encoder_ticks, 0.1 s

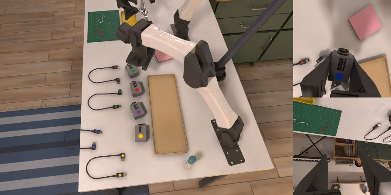R joints -11 -21 115 47 80 -25, 354 -346 176, 64 5 -77, -25 96 -15, 75. L joints 53 46 52 75 77 105, 295 -150 85, -11 -23 -97, -78 62 -6, 45. Camera 453 488 859, -12 -47 -87, -97 24 1
1924,1811,3361,2580,2962,1763,75,2656,2575,2638,2899,2925,3244,45

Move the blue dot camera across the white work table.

1924,1811,3361,2580,2962,1763,75,2680,2591,2700,2860,2923,3257,34
